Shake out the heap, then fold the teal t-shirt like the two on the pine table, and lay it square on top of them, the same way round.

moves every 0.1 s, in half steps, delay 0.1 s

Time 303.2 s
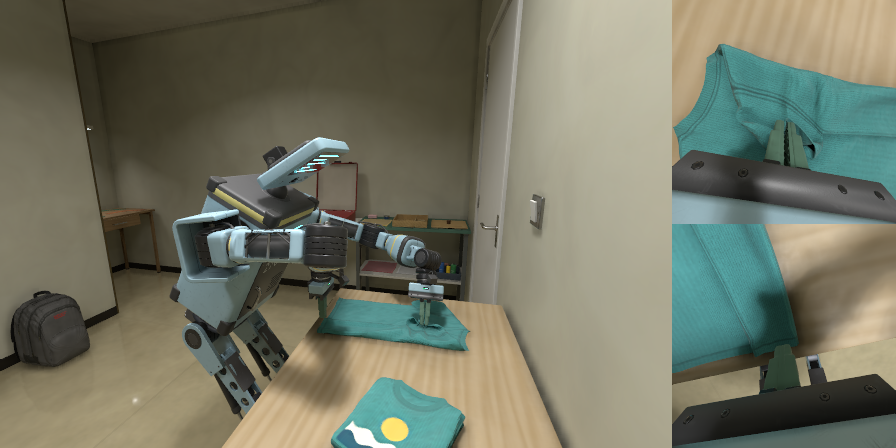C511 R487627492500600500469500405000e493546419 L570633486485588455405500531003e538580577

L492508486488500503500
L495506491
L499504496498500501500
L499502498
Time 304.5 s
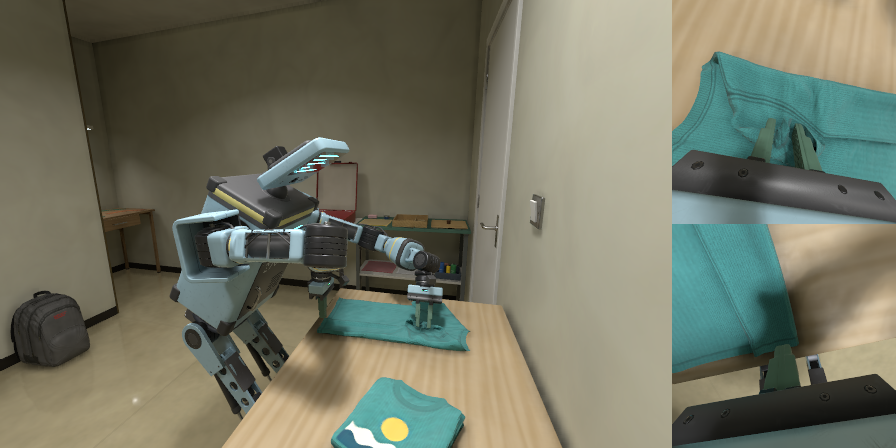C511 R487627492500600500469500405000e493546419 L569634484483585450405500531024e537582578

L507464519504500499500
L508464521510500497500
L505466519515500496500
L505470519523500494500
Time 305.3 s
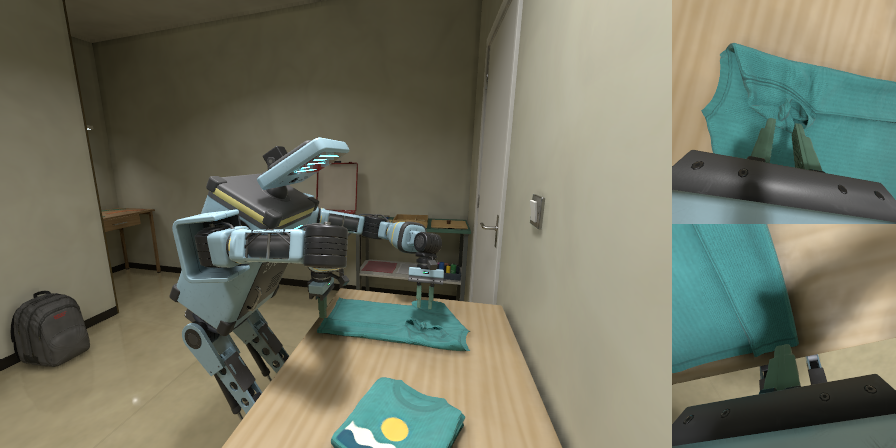C511 R487627492500600500469500405000e493546419 L571620492490595470405500531024e540570578

L502494508517502493500
L502496506513500496500
L503498503510500497500
L500500500506500498500
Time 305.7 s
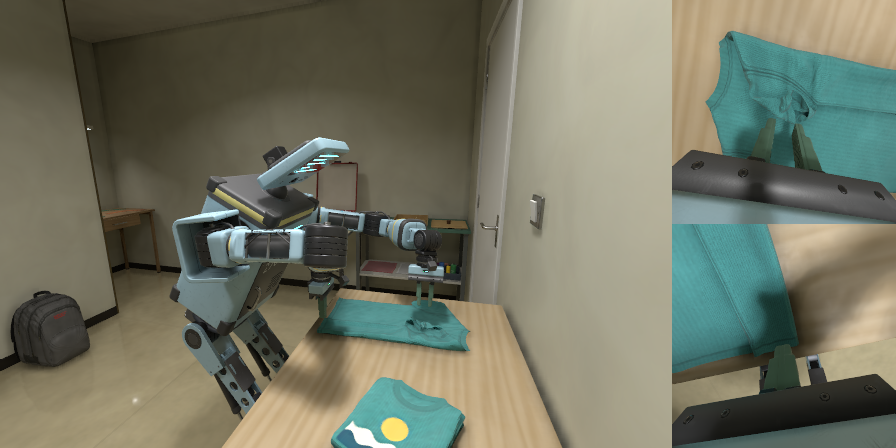C511 R487627492500600500469500405000e493546419 L572619494494598482405500531024e541566574

hold
hold
hold
L501500498500500500476
L502500493502500499500
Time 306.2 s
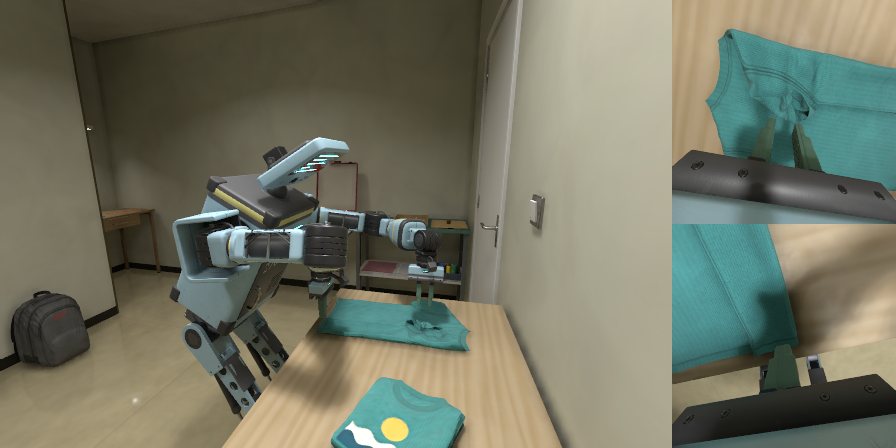C511 R487627492500600500469500405000e493546419 L572619494494598483405500531024e541566572

L502500485
L504502478504500499500
L505502472504500499500
L505504465506500498500
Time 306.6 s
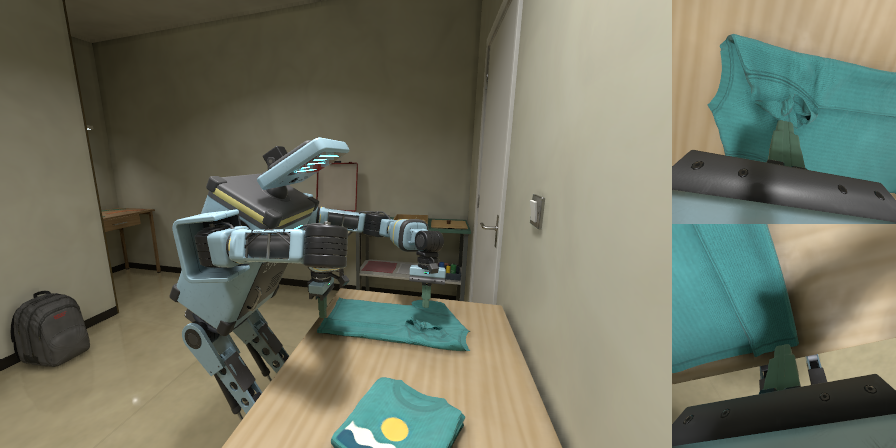C511 R487627492500600500469500405000e493546419 L572619491495599485405499531000e541565568

L508506460505500496500
L507510457507500496500
L507512457508500498500
L507516457508500498500
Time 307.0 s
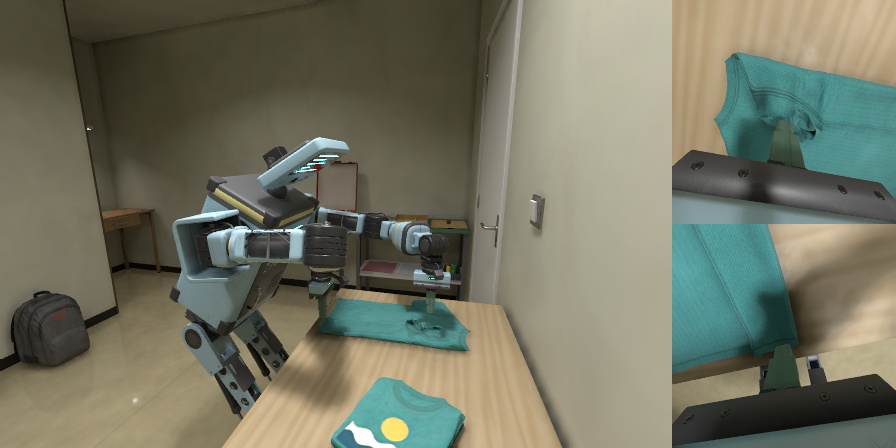C511 R487627492500600500469500405000e493546419 L574621483496599489405500531000e539565556

L504518463507500496500
L502522468507500496500
L503528474507500496500
L502532479505500496500
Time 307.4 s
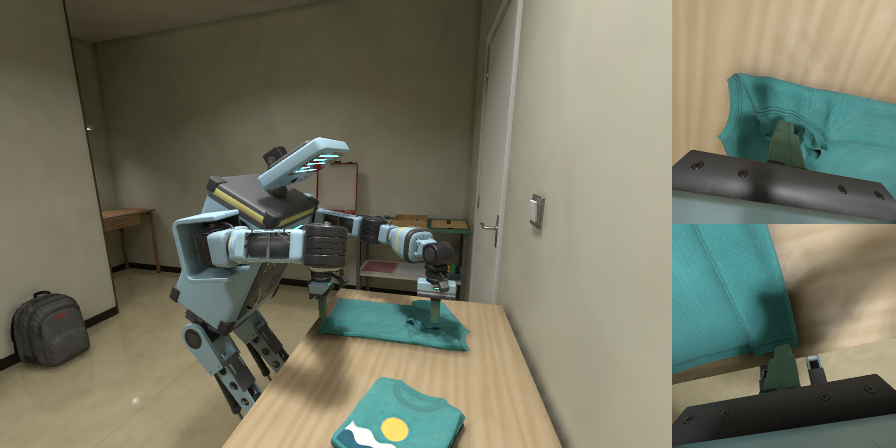C511 R487627492500600500469500405000e493546419 L575625474498600495405500531000e534565542

L502534483504500499500
L501534487504500499500
L499530490
L500524494501500498500
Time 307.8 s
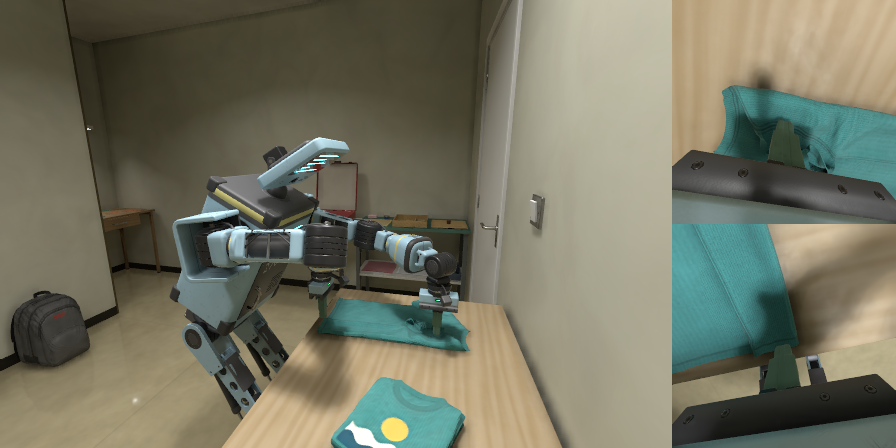C511 R487627492500600500469500405000e493546419 L575632471499600499405499531000e528568531

L501516498501500498500
L499510498
hold
L500502500
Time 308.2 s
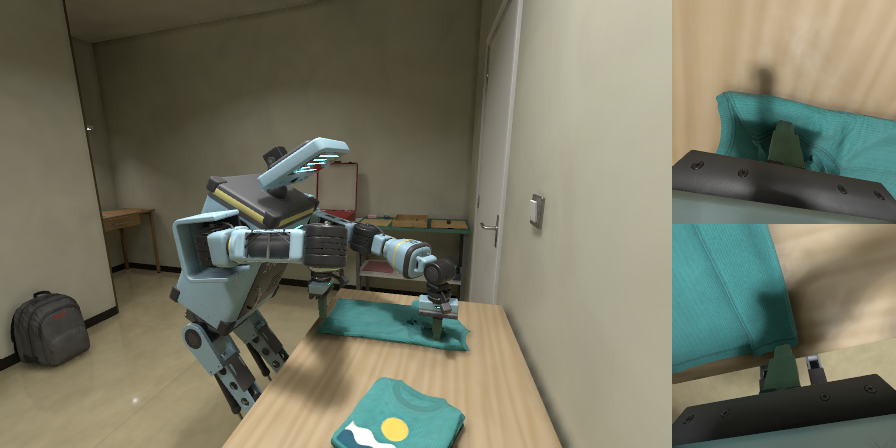C511 R487627492500600500469500405000e493546419 L575636470500600500405500531000e525569527

hold
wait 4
L500502500
hold
hold
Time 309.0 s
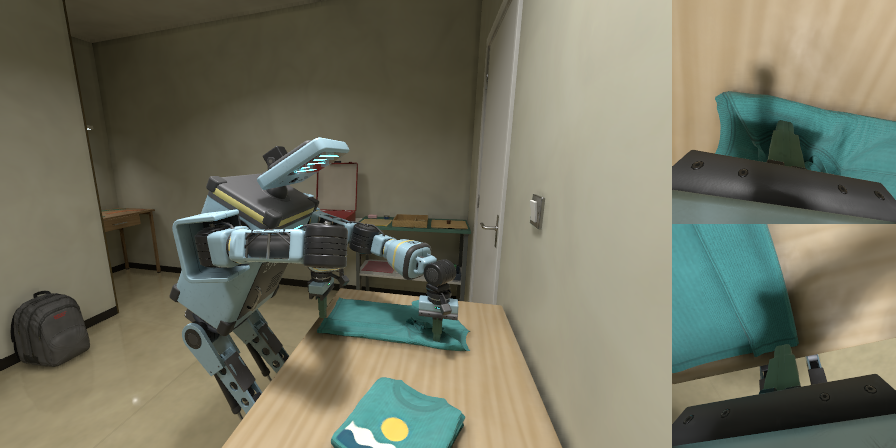C511 R487627492500600500469500405000e493546419 L575636470500600500405500531000e525569527

hold
L500502500
hold
L500502500
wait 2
L499502496
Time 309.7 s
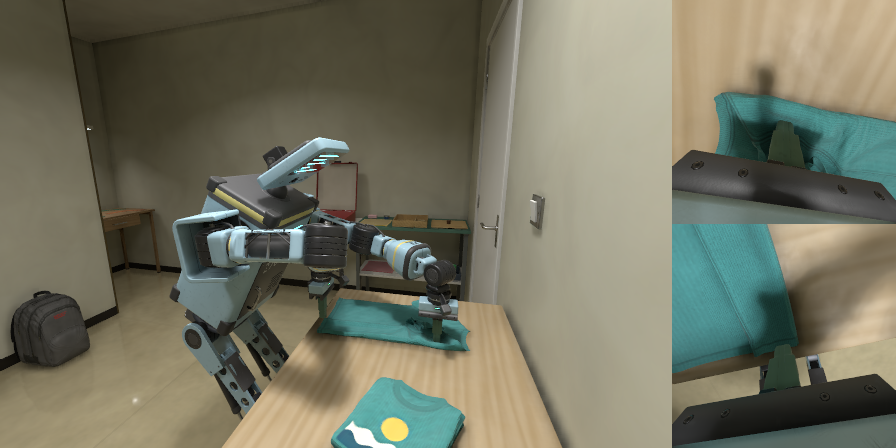C511 R487627492500600500469500405000e493546419 L575636470500600500405500531000e524570527

L498502492
L498500492
L499500496
hold
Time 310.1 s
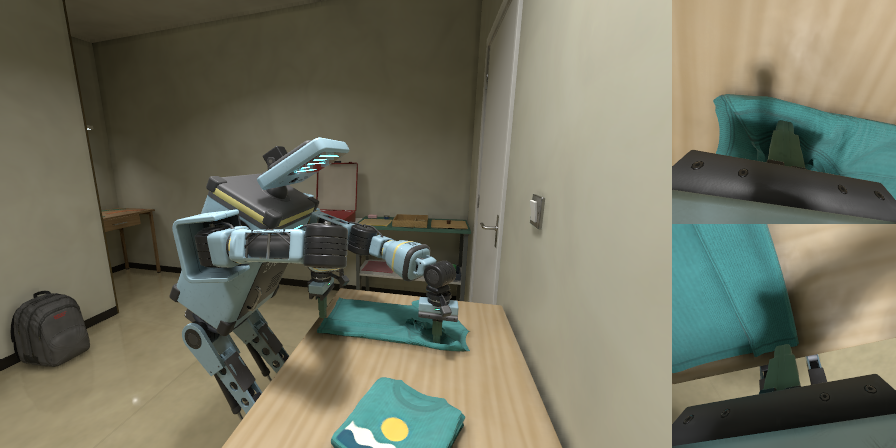C511 R487627492500600500469500405000e493546419 L575637469500600500405500531000e522569524

hold
hold
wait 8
L499500498497500503500
L499502498493500504500
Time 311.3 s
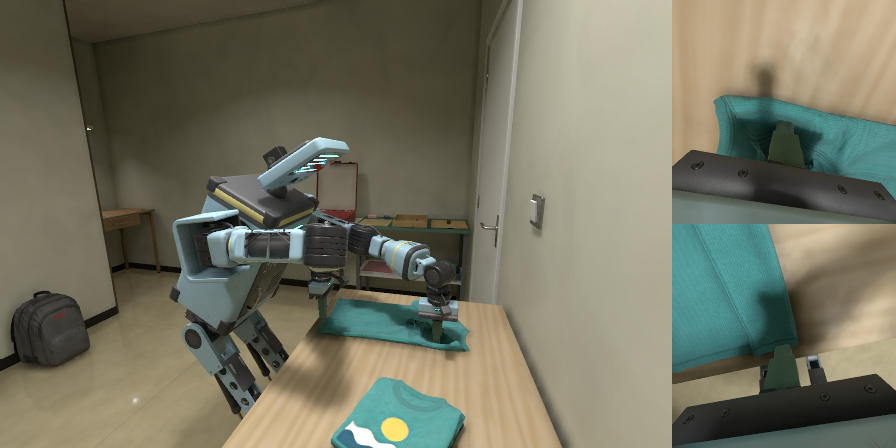C511 R487627492500600500469500405000e493546419 L575637468500600500405500531000e522569524

L499502496490500503500
L499502496488500503500
L498500494487500506500
L498500492489500505500
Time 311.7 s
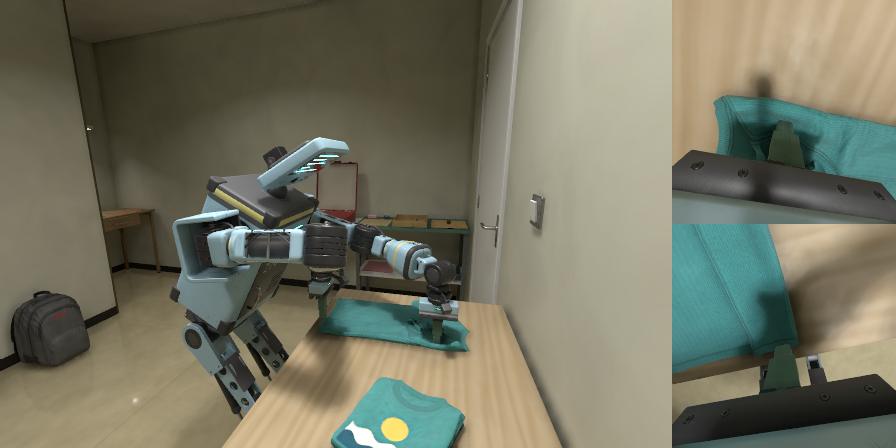C511 R487627492500600500469500405000e493546419 L574637468498600493405500531000e526571529

L495500491488500503500
L495500489488500503500
L496500487487500504500
L495498483487500504500
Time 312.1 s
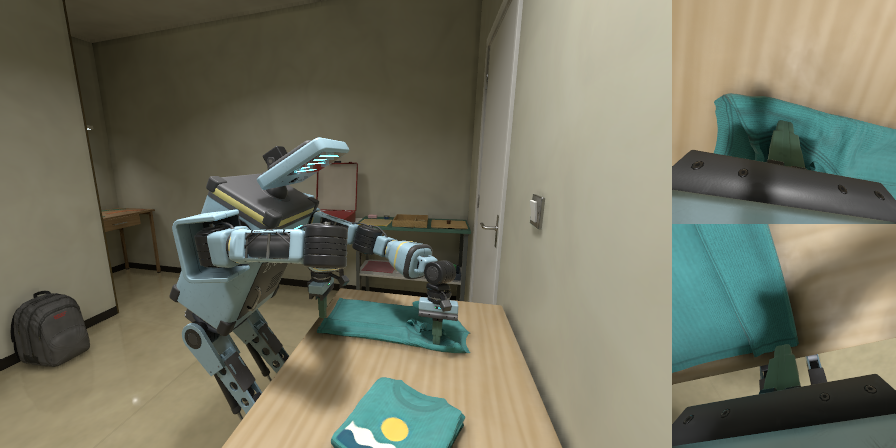C511 R487627492500600500469500405000e493546419 L574637466495599485405500531000e528572534

L493498483489500505500
L496500487493500504500
L497500490494500502500
hold
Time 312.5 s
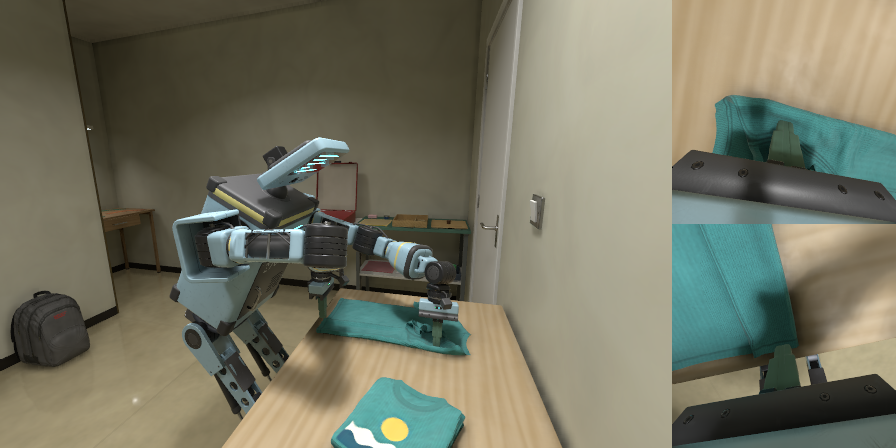C511 R487627492500600500469500405000e493546419 L573637463492597477405499531000e528573534

hold
hold
hold
L500496500
L500492500
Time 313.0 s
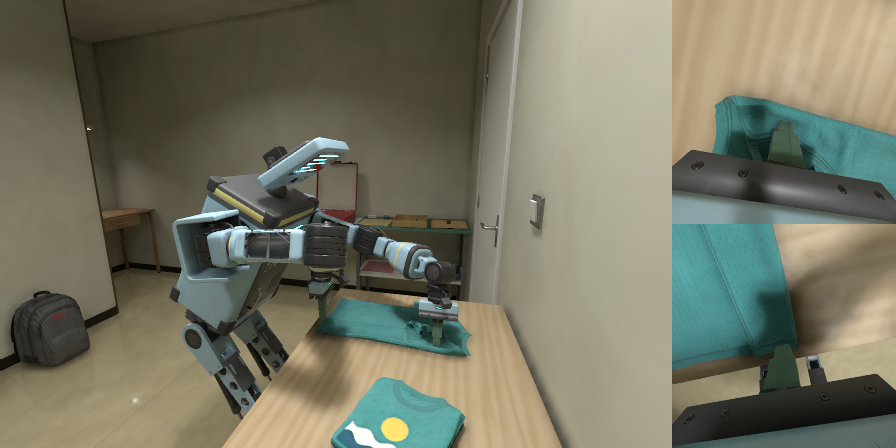C511 R487627492500600500469500405000e493546419 L573637462492597476405500532000e529573535

L500484500
L501476502
L502470506502500499500
L502468508504500499500
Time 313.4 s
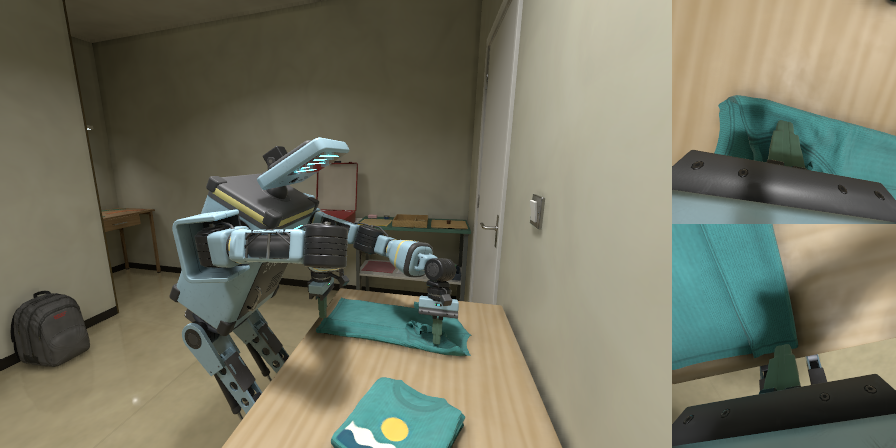C511 R487627492500600500469500405000e493546419 L572633462492597476405500531000e530572536

L500464516506500498500
L501462525507500496500
L499464535507500496500
L497468542508500498500e524480547
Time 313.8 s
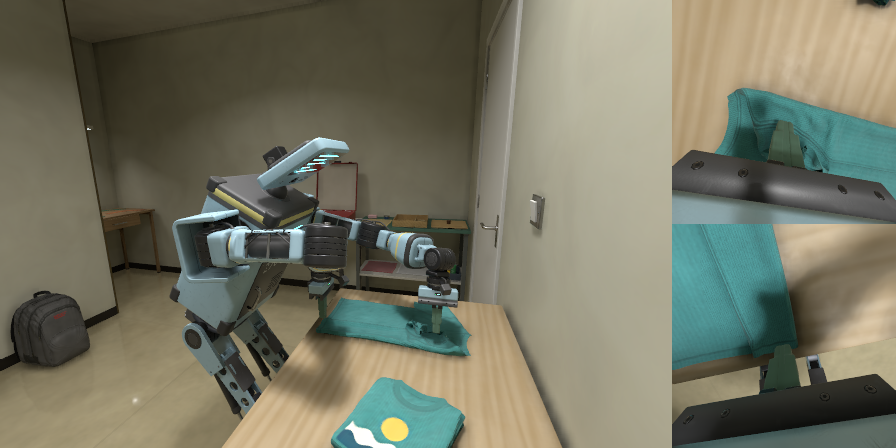C511 R487627492500600500469500405000e493546419 L573625466494598479405500531000e533569541

L496474545508500500500
L496478545506500500500
L496484538504500499500
L496488532504500499500
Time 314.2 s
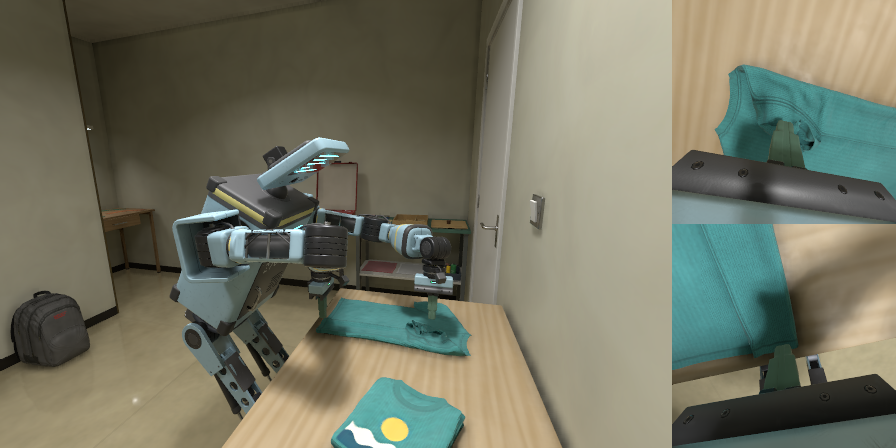C511 R487627492500600500469500405000e493546419 L572620475495599485405500531000e537566551

L498494523
L500496515502500499500
hold
hold
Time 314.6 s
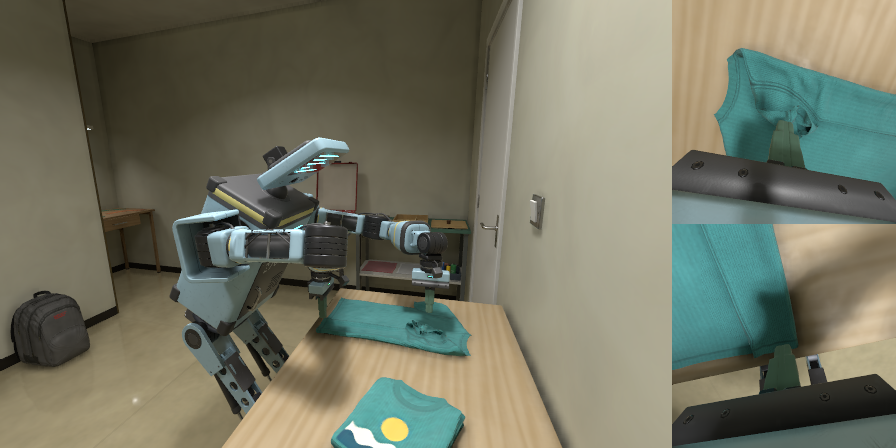C511 R487627492500600500469500405000e493546419 L572618481496599487405500531000e539565557

hold
R507496496 L501502502
R518490491501500498500 L502502506
R535484484503500497500 L503502510
R551478475505500496500e478480465 L506502513498500501500
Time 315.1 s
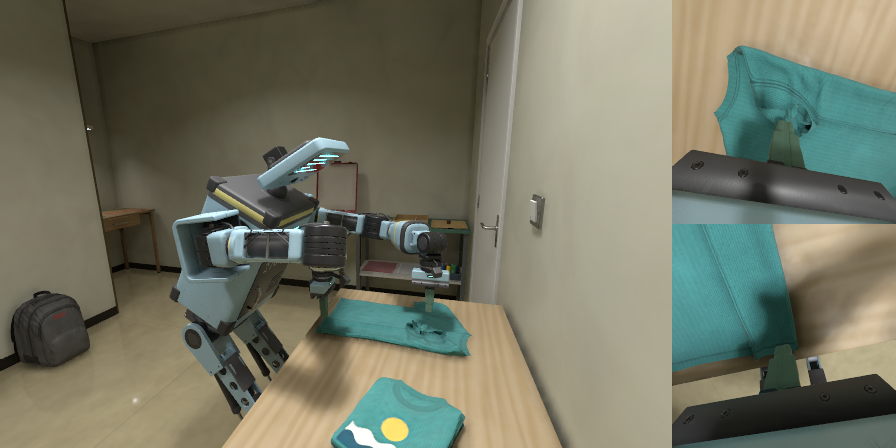C511 R489626491501600500469501405000e492545418 L572618481496599487405500531000e539565558

R568474469505500496500 L507504517496500501500
R578472466507500494500 L508504521497500503500
R584474466507500494500 L508504523497500503500
R586478466507498494500 L510504522496500501500
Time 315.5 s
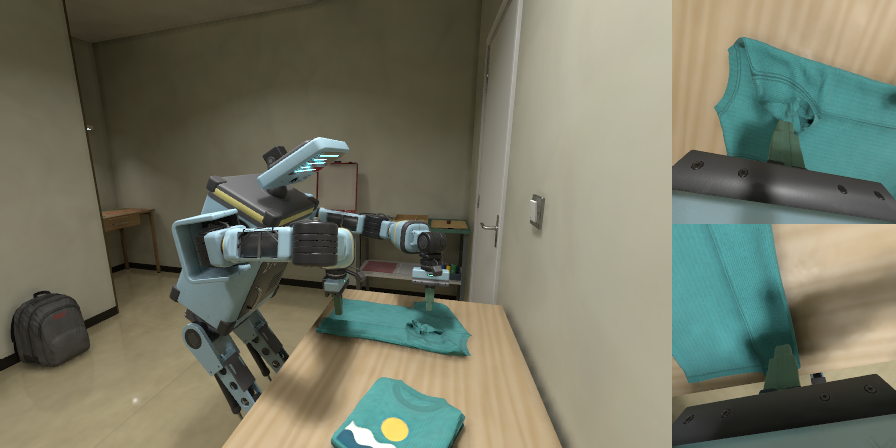C511 R502620485504600505469506405000e487542410 L573619485495599485405500531000e540566561

R587484468507498494500e487500483 L510504522496500501500
R587490470507500494500e489502484 L510504522496500501500
R588494472507500494500e496506493 L508504523
R588498472507500494500 L508504523496500501500
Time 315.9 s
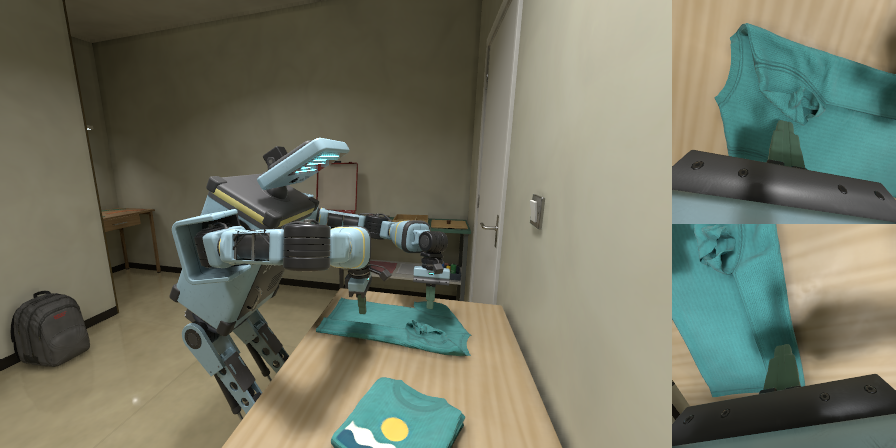C511 R521617478508599510470512405000e484542405 L575619490494598482405500531000e540568567

R586504474507500494500 L508506523
R589508475507500494500 L510504522496500501500
R591514477505500495500 L510504522
R589518477504500493500 L508504523496500501500
